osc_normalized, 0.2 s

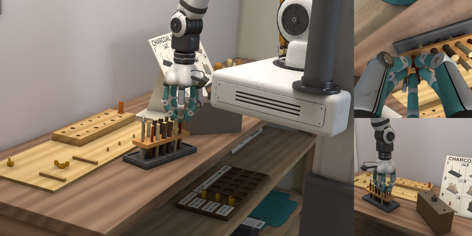R 440 -43 113, -1 1 -100, 95 30 -1, 19, tips 0 -17 146, 17 -6 147, 11 14 146, -10 14 147, -17 -5 147. Base. Camera -531 1188 580, 60 -75 -29, -77 -64 6

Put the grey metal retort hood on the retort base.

[0.004, -0.018, 0.169, 0.000, 0.000, 0.000, 0.74, 0.000, -0.008, -0.002, 0.011, -0.003, -0.001, 0.006, 0.009, -0.001, -0.006, 0.009, 0.000, -0.013, -0.004, 0.000, 0.000, 0.000, 0.000]
